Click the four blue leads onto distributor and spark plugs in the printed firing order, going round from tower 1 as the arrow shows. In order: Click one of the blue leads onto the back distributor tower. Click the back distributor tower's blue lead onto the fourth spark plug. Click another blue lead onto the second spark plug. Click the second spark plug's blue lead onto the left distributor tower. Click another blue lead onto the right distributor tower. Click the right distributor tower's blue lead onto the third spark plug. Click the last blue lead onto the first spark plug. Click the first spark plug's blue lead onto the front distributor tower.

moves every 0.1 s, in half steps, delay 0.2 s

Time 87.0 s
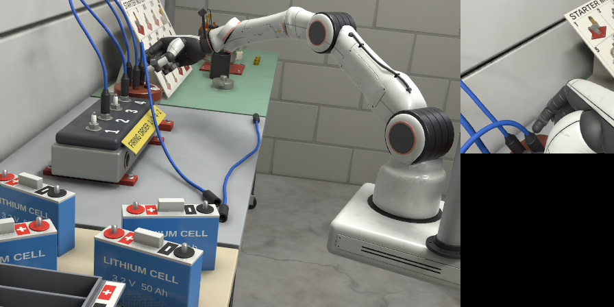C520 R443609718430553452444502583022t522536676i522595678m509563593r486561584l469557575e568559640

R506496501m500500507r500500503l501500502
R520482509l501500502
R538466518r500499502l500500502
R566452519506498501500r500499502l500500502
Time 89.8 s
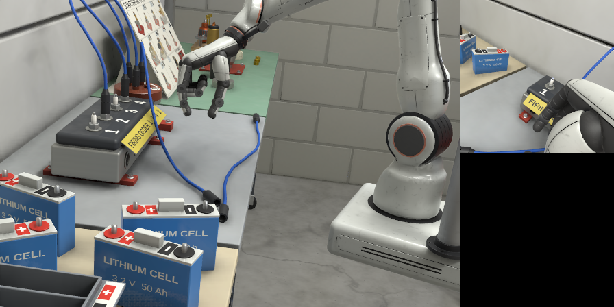C520 R491610613502595468403495477022t522536676i521597678m509561605r486557593l469556585e598515589

R518566407513476500500
R516578421510480500500
R514584435507486502500
R509576460502492503500
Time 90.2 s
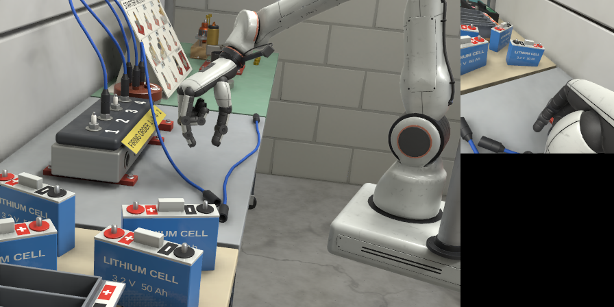C520 R495623593509598480409500458022t522536676i521597678m509561605r486557593l469556585e600515584

R505560483501496502500
R502534496
hold
hold
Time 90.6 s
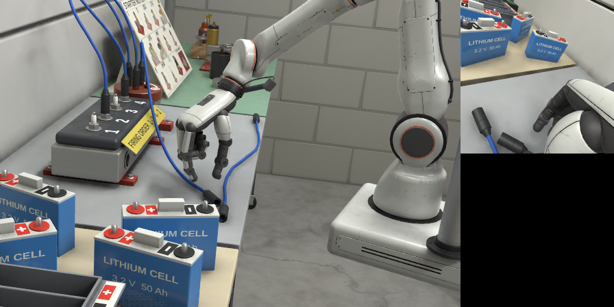C520 R496639583510598485413501451022t522536676i521597678m509561605r486557593l469556585e595516585

hold
hold
hold
R502500503
hold
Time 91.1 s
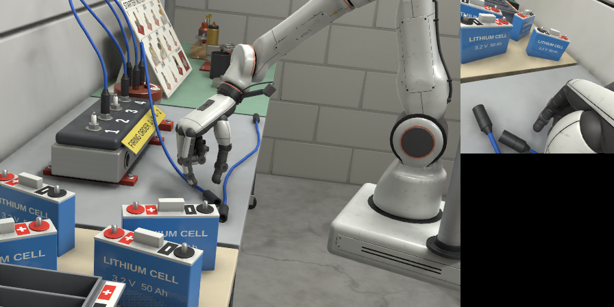C520 R496640583509598485413501451022t522536676i521597678m509561605r486557594l469556585e594516585

hold
R501498502
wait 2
R503502495498500501500
R506508488
